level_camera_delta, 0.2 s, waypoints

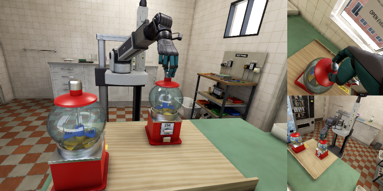R 111 89 582, 0 100 2, 19 2 -98, 38, tips 14 21 122, 24 73 123, 7 75 123, -8 30 72, -18 31 64. Base. Camera 401, 2 32 95, 100 -6 0

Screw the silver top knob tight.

R500500499499450499499t501500500i500500500m500500500r500501502l500501502 B500500500
